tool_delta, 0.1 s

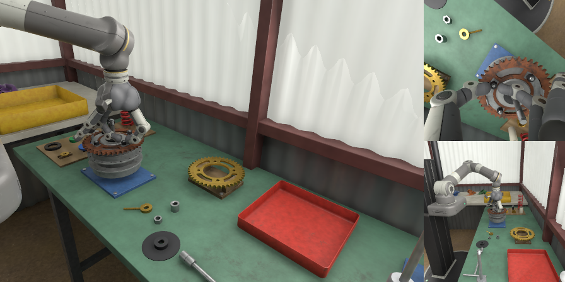R -239 361 719, 1 100 0, -98 1 19, 13, tips 0 -19 158, 30 123 159, 0 17 160, -30 122 160. Base. Camera 1243, 2 44 90, 100 -5 0

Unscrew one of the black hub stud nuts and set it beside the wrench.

R500500500500500500491t500505500i500502499m500495500r500503497 B500500500
